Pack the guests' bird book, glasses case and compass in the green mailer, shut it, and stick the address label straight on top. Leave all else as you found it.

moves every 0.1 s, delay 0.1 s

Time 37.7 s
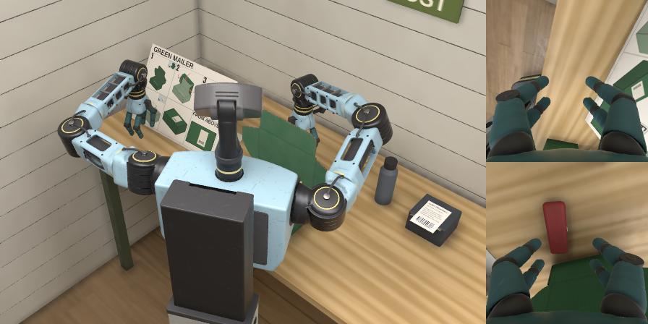C540 R545787616500600499553499415074t519455631i519545631m481545631r481455631e583720550 L411787639500600500542500591052t518534631i519466631m481466631r481534631e381742568

B519524515
B513517511
B507509506
hold
hold
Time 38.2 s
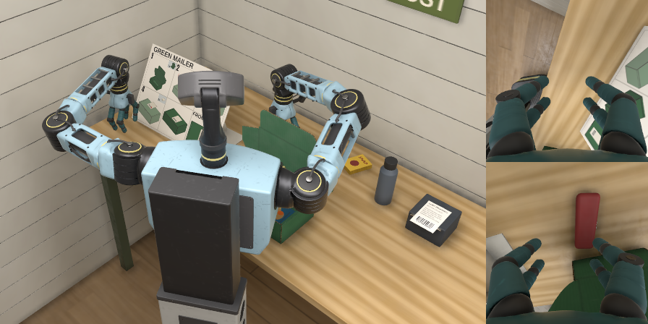C540 R535787626500600499556500417074t519455631i519545631m481545631r481455631e576719561 L400787644500600500539500592052t518534631i519466631m481466631r481534631e373742572

hold
hold
hold
hold
hold
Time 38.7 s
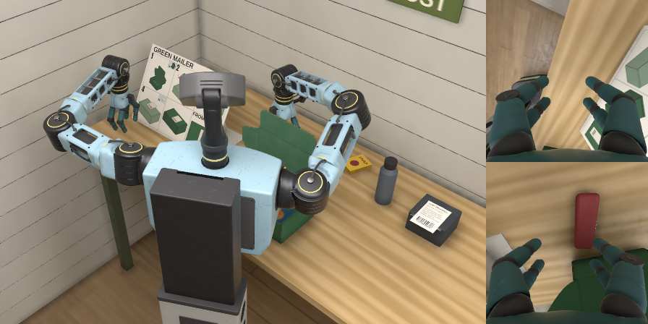C540 R535787626500600499556500417074t519455631i519545631m481545631r481455631e575720561 L400787644500600500539500592052t518534631i519466631m481466631r481534631e373743572

hold
R512518491
R523536485
R532551480
R533555479501499500500
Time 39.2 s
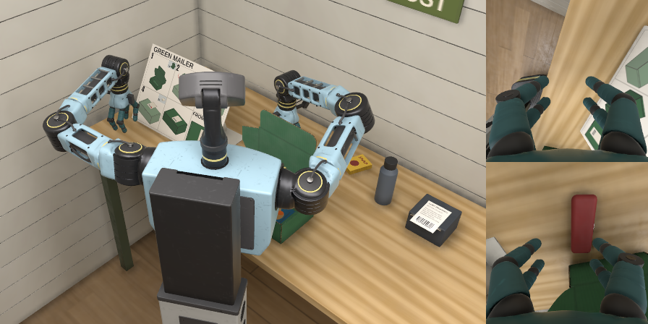C540 R539793623500600500556500417074t519455631i519545631m481545631r481455631e578721560 L400787644500600500539500592052t518534631i519466631m481466631r481534631e373742572

R526554483
R515550489
R507540495
R502530497
R501518498
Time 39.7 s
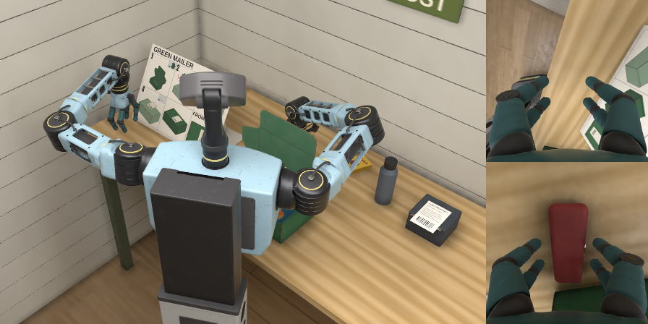C540 R547813618500600500556500417074t519455631i519545631m481545631r481455631e585729557 L401787644500600500539500592052t518534631i519466631m481466631r481534631e373743572

hold
hold
R501500499
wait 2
R500501499t500505500i500495500m500495500r500505500
R500502499
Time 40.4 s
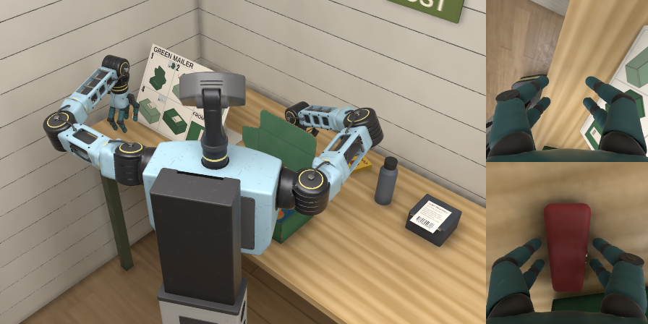C540 R547817618500600500556500417073t519455631i519545631m481545631r481455631e585732558 L401787644500600500539500592052t518534631i519466631m481466631r481534631e373743572

Rt500505500
Rt500505500i500495500m500495500r500505500
Rt500505500i500495500m500495500r500505500
R501500499t500505500i500495500m500495500r500505500
Rt500505500i500495500m500495500r500505500
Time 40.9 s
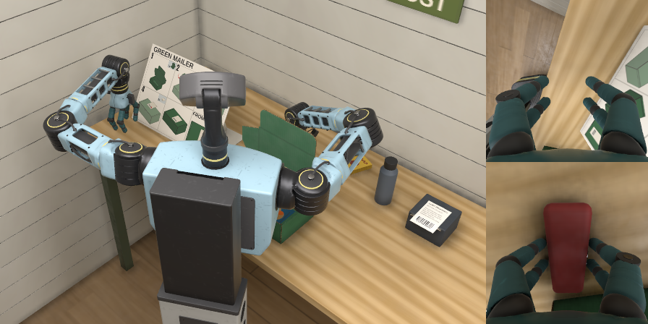C540 R547817618500600500556500417057t519464631i519537631m481537631r481463631e584732558 L401787644500600500539500592052t518534631i519466631m481466631r481534631e373743572

Rt500505500i500495500m500495500r500505500
Rt500499500i500500499m500500499r500505500
Rt500505499i500492499m500492499r500508499
Rt500516497i500476495m500476495r500523495
Rt500525493i500462488m500462488r500536488
Rt500527492i500459485m500459485r500539485
R500498499
R500493499
R501485499
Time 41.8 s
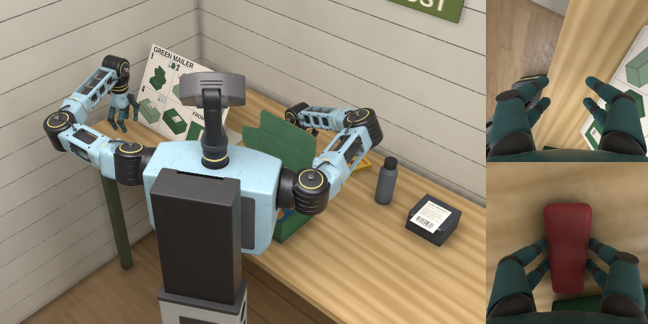C540 R547817618500600500556500417051t519467630i519535631m481535631r481467631e584732558 L401787644500600500539500592052t518534631i519466631m481466631r481534631e373743572

R504470499
R508455498e505478492
R517444497
R526438496
R534436495
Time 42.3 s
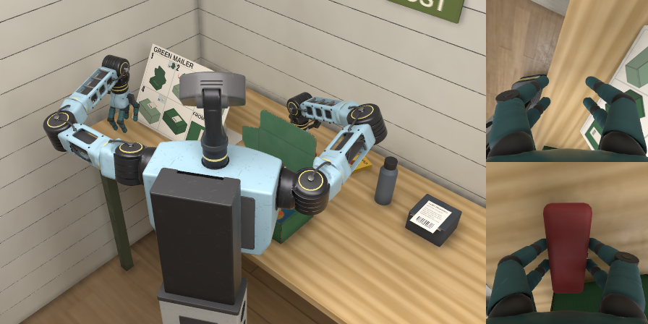C540 R550803618500600501556501417051t519468630i519535631m481535631r481467631e588724553 L401787644500600500539500592052t518534631i519466631m481466631r481534631e373743572

R537435495
R538435496
R538435496
R538435496
R539435495e502480486
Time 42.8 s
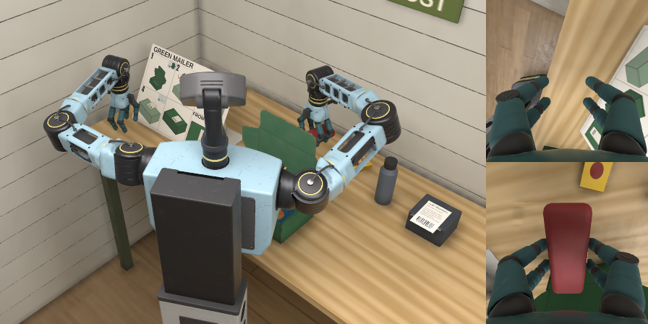C540 R564777617500600501556501417051t519468630i519535631m481535631r481467631e593716544 L401787644500600500539500592052t518534631i519466631m481466631r481534631e373743572

R539434495
R537438495
R526455496
R515475497
R506490498
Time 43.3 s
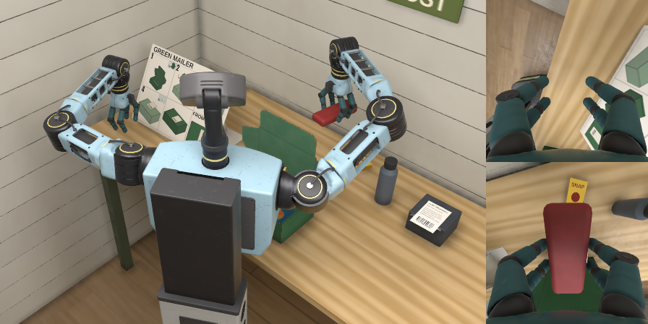C540 R577755615499600501556501417051t519468630i519535631m481535631r481467631e594711541 L401787644500600500539500592052t518534631i519466631m481466631r481534631e373743572

hold
hold
hold
B498501497
B491505487
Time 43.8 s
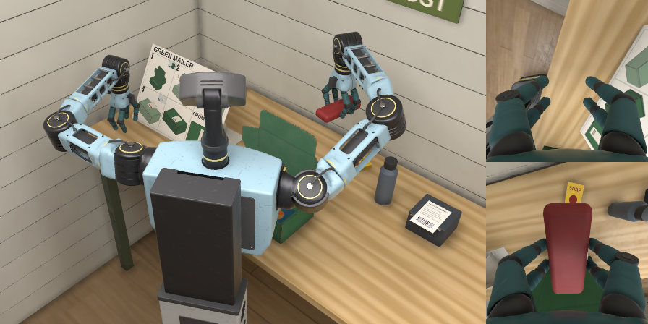C540 R578753615500600500556500417051t519468630i519535631m481535631r481467631e593710540 L401787644500600500539500592052t518534631i519466631m481466631r481534631e373743572

B481510472
B471516457
B463521444
B456526434
B452528428
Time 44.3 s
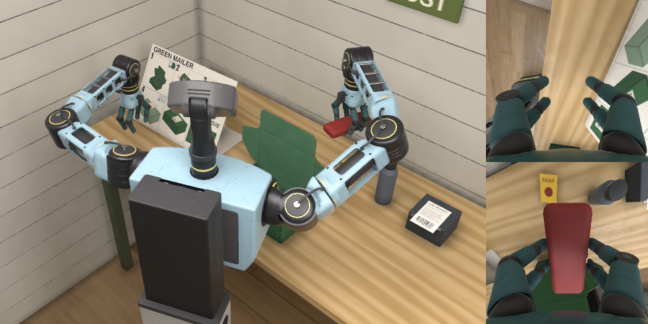C540 R583753585500600500542500409051t519468630i519535631m481535631r481467631e586710508 L413786642500600501554500584052t518534631i519466631m481466631r481534631e373742576

B450530424
B451530424
B453529427
B456526433
B462522442
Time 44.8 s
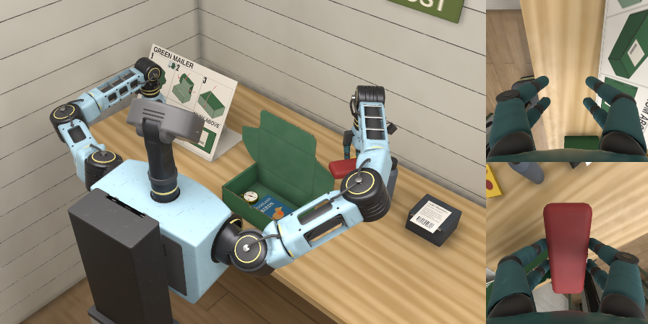C540 R580753536500600500517500401051t519468630i519535631m481535631r481467631e562710462 L430787636500600500574500567052t518534631i519466631m481466631r481534631e376743583

B470517455
B480511469
B489505484
hold
hold
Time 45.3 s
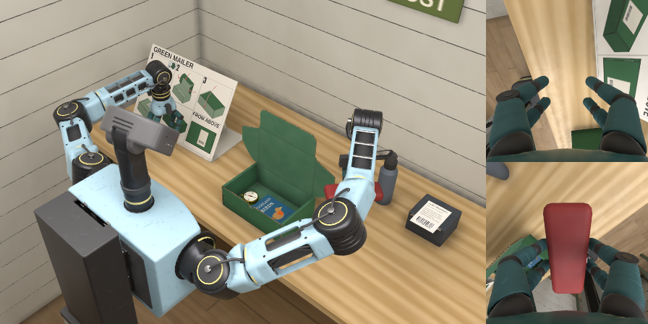C540 R575753519500600500507500400051t519468630i519535631m481535631r481467631e551710447 L437787633500600500580500560052t518534631i519466631m481466631r481534631e377743585

hold
hold
hold
hold
hold
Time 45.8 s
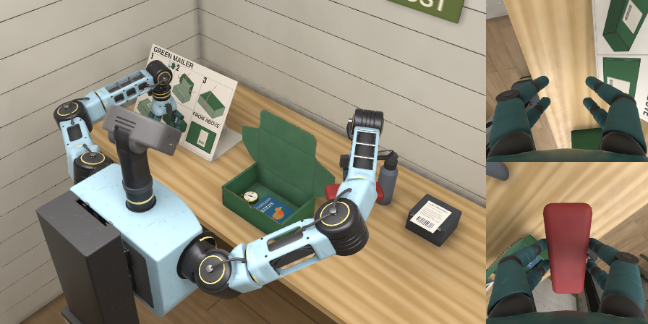C540 R575753519500600500507500400051t519468630i519535631m481535631r481467631e551710447 L436787633500600500580500560052t518534631i519466631m481466631r481534631e377743585

hold
hold
hold
R481510508500507500500
R464520517500513500500
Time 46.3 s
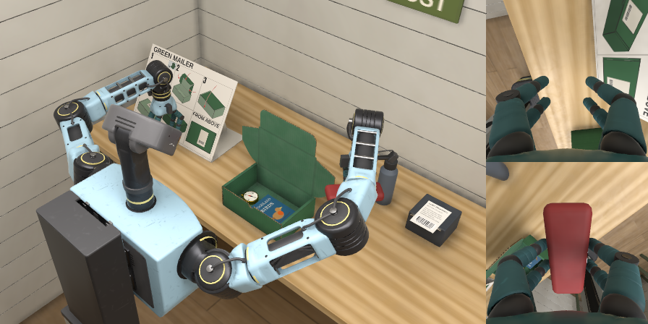C540 R575753519500600500506500400051t519468630i519535631m481535631r481467631e551710447 L437787633500600500580500560052t518534631i519466631m481466631r481534631e377743585

R449529525500518500500
R444532528500520500500
R442533530500521500500
R443533531501522501500e492498530
R445534534501522501500
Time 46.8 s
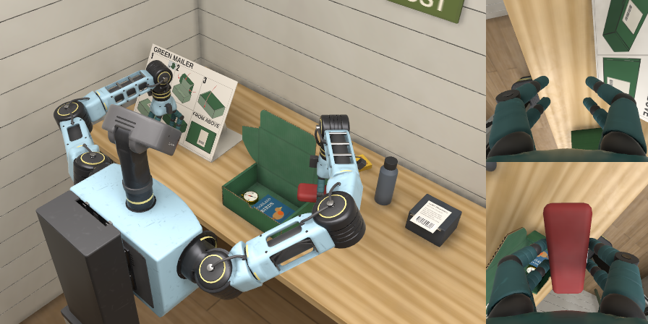C540 R554766531501600500479500402051t519468630i519535631m481535631r481467631e550711454 L437787633500600500580500560052t518534631i519466631m481466631r481534631e377743585

R447534536501522501500
R450534540501522500500
R453534543501522500500
R456533546501522500500
R457533548501521501500
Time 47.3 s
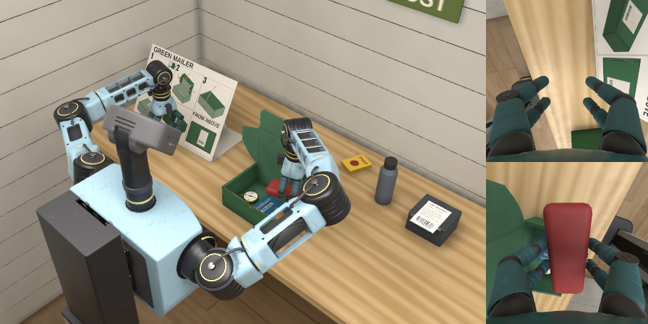C540 R535780548501600499451500413051t519468630i519535631m481535631r481467631e543712473 L437787633500600500580500560052t518534631i519466631m481466631r481534631e377743585

R458533549501521501500
R460532547501520500500
R470523533501515500500
R483513518
hold
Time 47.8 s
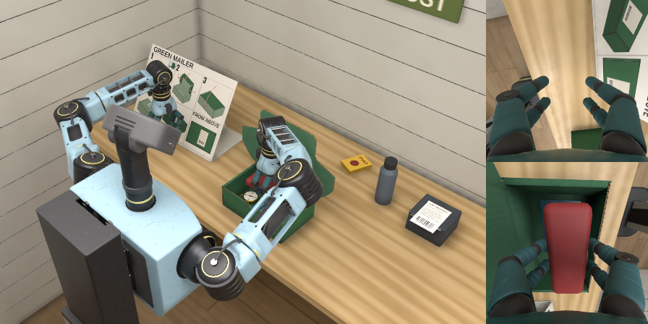C540 R522791564500600498432499427051t519468630i519535631m481535631r481467631e533719489 L436787633500600500580500560052t518534631i519466631m481466631r481534631e377743585

hold
R500499499
R500499499501500500500
R502504502
R506514507501500500500
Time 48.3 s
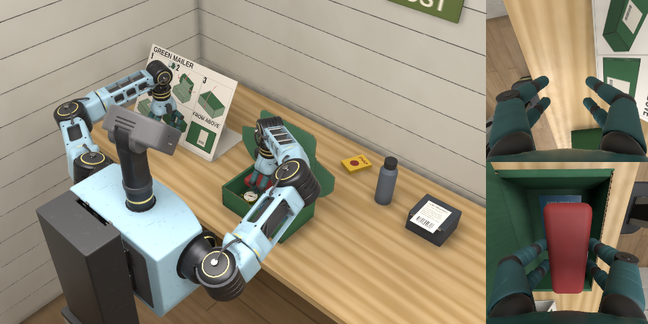C540 R521791565500600500431500428051t519468630i519535631m481535631r481467631e532720490 L437787633500600500580500560052t518534631i519466631m481466631r481534631e377743585

R508525508501500500500
R506536506
R503540503
R501541500
R500536499
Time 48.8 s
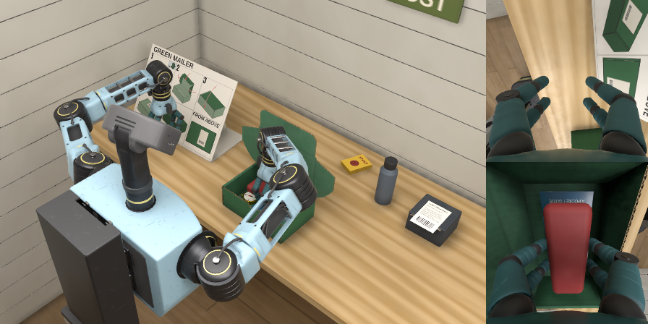C540 R523803568500600500431500428051t519468630i519535631m481535631r481467631e531727493 L437787633500600500580500560052t518534631i519466631m481466631r481534631e377743585

R500529498
R500519498
R500510498
hold
hold
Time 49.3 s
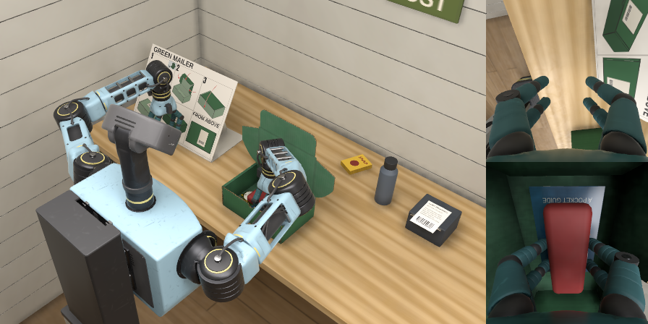C540 R523813568500600500431500428051t519468630i519535631m481535631r481467631e530733495 L437787633500600500580500560052t518534631i519466631m481466631r481534631e377743585

hold
Rt500519496i500469491m500469491r500529491 L519492495499498499500t500495500i500505500m500505500r500495500
Rt500507499i500489498m500489498r500510498 L539485491497497497500
Rt500499500i500501500m500501500r500499500 L556479488496496496500t500495500i500505500
R501498499t500497500i500503500m500503500r500497500 L562477486496495496500i500504500m500504500r500496500
R501490499t500495500i500505500m500505500r500495500 L562477486496495496500t500489497i500516496m500516497r500484497
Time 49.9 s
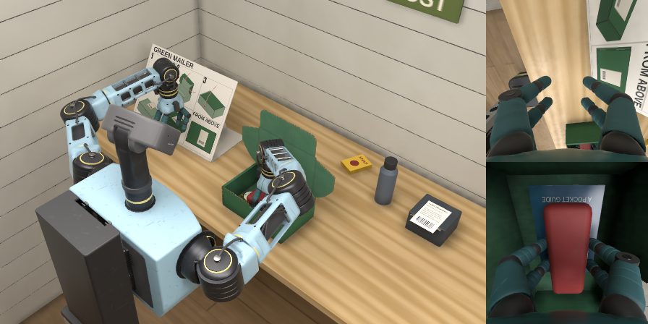C540 R523813568500600500431501428055t519466631i519537631m481537631r481466631e530733495 L448783631503600497578500562043t518529631i519471631m481470631r481530631e387743589

R500479498t500493500i500506500m500506500r500493500 L562476486496495496500t500496499i500506499m500505499r500495499
R499460497 L562476486495495495500t500501500i500498500m500499500r500501500
R498447493i500501500m500501500r500496500e503469490 L562476485495495495500r500507502
R494448477501500501500r500499500e513461479 L562476485496495495500m500495501
R490458459501500502500 L562476485496495495500
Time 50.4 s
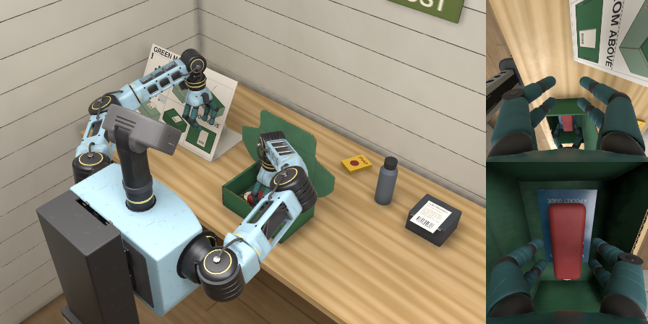C540 R523801567500600501431501428067t519459631i519542631m481542631r481459631e532724491 L473773625509599490574500568037t518527631i519474630m481474630r481527631e408740591

R495470442502500503500 L562476485496495496500r500501500
R505476434502500503500 L559477486497495496500
R521474437502500504500 L543484489498497497500
R534469444502500504500
R544464452501500504500
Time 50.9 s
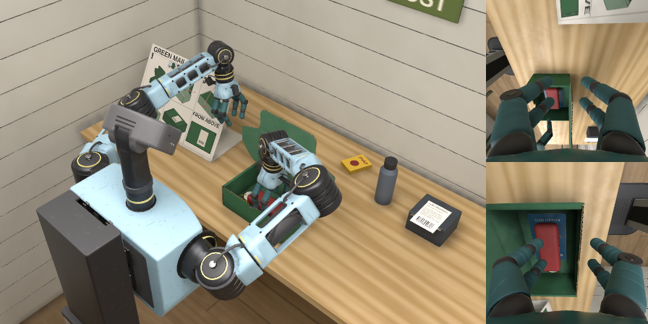C540 R525788546497600505431502428067t519459631i519541631m481541631r481459631e545711469 L496765620514598486570501572040t518528631i519472631m481472631r481528631e428734586

R548462457501499503500 L501499499
R551461460501499503500
R553461461501500503500
R555460462501500503500e506500457
R555461467502500503500
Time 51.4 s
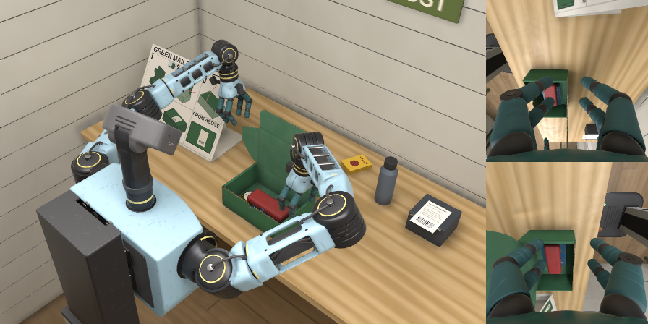C540 R544773529493599509431501428067t519459631i519541631m481541631r481459631e551711446 L497765620515598486569500572040t518528631i519472631m481472631r481528631e428734586

R556465483502500503500
R555472504503500503500
R547485530503500503500
R537498551503500503500
R527507564
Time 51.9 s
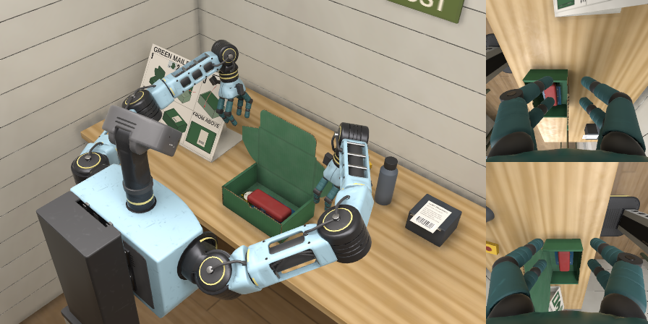C540 R563762526488599512431501428067t519459631i519541631m481541631r481459631e552712445 L497765620515598486569500572040t518528631i519472631m481472631r481528631e428734586

R520511566502500502500
R511510549
hold
R501503510
R500500501502501499500
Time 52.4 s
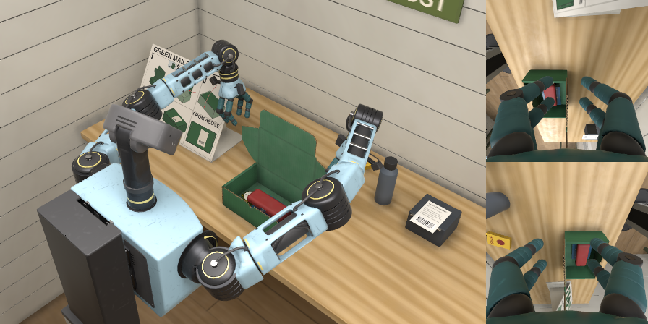C540 R572765548484598513431499427067t519459631i519541631m481541631r481459631e546718471 L497765620515598486569500572040t518528631i519472631m481472631r481528631e428734586

hold
hold
hold
hold
hold
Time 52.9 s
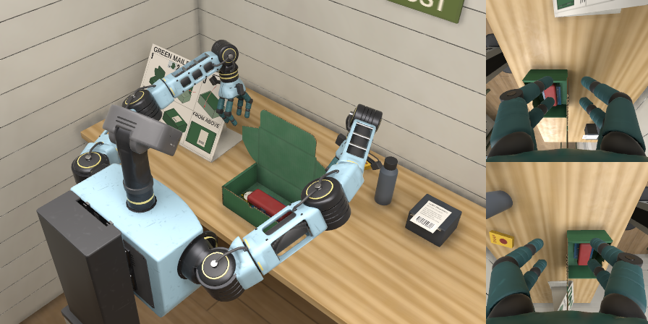C540 R572765549485598515431501428067t519459631i519541631m481541631r481459631e546718471 L497765620515598486569500572040t518528631i519472631m481472631r481528631e428734586

R498500498 L498499499
hold
R498500498
hold
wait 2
R497501501t500506500i500495500m500495500r500505500 L505504492t500495500i500504500m500504500r500495500
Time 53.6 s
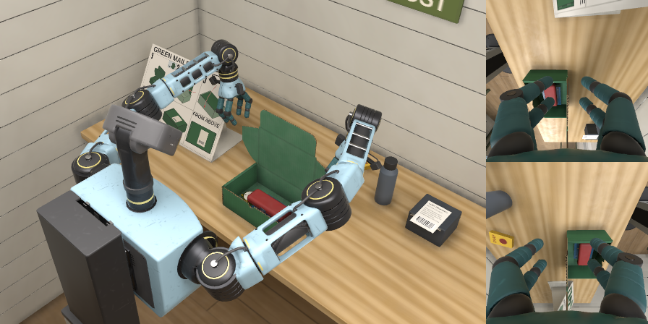C540 R572765548485598515431501428067t519459631i519541631m481541631r481459631e546718471 L497765620515598486569500572040t518528631i519472631m481472631r481528631e428734586

R494503503 L512508486500499500500
R492505505i500495500m500495500r500505500 L517512481i500504500m500504500r500495500
R491506506500499500500t500505500i500495500m500495500r500505500 L520514479t500495500i500504500m500504500r500495500
R491506506t500505500i500495500m500495500r500505500 L520514479i500504500m500504500r500495500
R490506507t500505500i500495500m500495500r500505500 L519513480t500496500i500504500m500504500r500495500
